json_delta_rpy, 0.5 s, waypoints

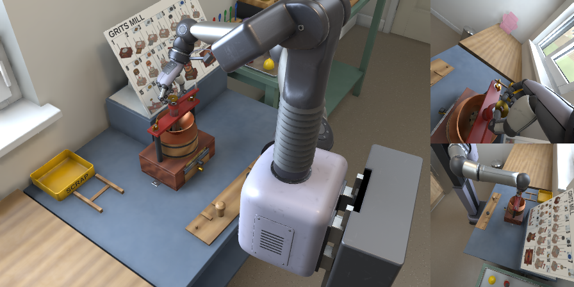R 490 -336 1025, -14 1 -99, 43 90 -5, 14, tips 13 20 90, 15 56 92, 5 38 54, -8 36 48. Base. Camera -55 506 1795, 32 -65 -69, -90 -44 -1

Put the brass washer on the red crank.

{"arm": {"position": {"x": -0.4, "y": -0.1, "z": -4.9}, "grip": 0.13, "thumb": {"thumb_x": -0.4, "thumb_y": 1.9, "thumb_z": -1.3}, "index": {"index_x": 0.6, "index_y": -4.4, "index_z": -1.8}, "middle": {"middle_x": 0.0, "middle_y": 0.1, "middle_z": 0.2}, "ring": {"ring_x": -0.6, "ring_y": -0.9, "ring_z": 1.3}}}
